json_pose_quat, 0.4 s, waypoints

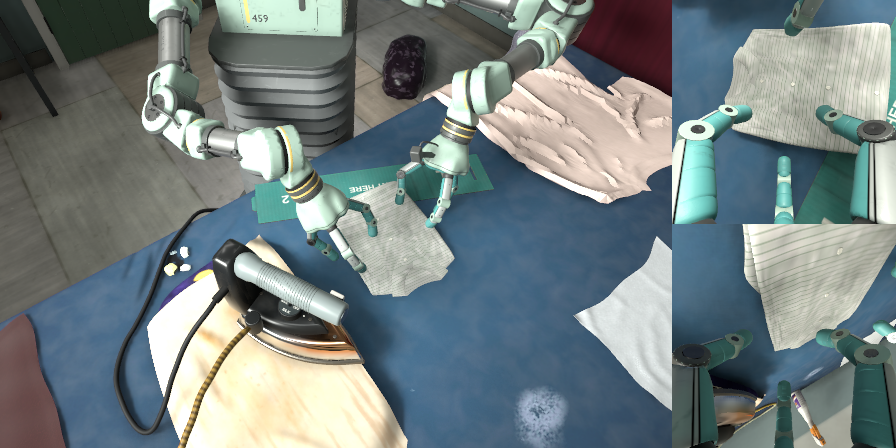R 573 194 59, 20 54 -82, 11 82 57, 82, tips 0 -48 146, 42 24 146, -43 25 146. L 463 324 56, 44 -27 -85, -38 -92 9, 82, tips 0 49 147, 42 -24 147, -43 -24 147. Base. Camera 1056 207 780, -60 -6 -80, -8 100 -1
{"right": {"position": [0.573, 0.194, 0.059], "rotation": [0.081, 0.082, 0.950, 0.290], "gripper": 0.082, "thumb": [0.000, -0.048, 0.146], "index": [0.042, 0.024, 0.146], "middle": [-0.043, 0.025, 0.146]}, "left": {"position": [0.463, 0.324, 0.056], "rotation": [0.097, 0.946, -0.178, 0.252], "gripper": 0.082, "thumb": [0.000, 0.049, 0.147], "index": [0.042, -0.024, 0.147], "middle": [-0.043, -0.024, 0.147]}, "base": [0.000, 0.000, 0.000]}

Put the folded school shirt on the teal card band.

{"right": {"position": [0.562, 0.212, 0.046], "rotation": [0.081, 0.083, 0.949, 0.294], "index": [0.043, 0.025, 0.146]}, "left": {"position": [0.474, 0.306, 0.042], "rotation": [0.103, 0.942, -0.198, 0.252], "index": [0.042, -0.025, 0.147]}}
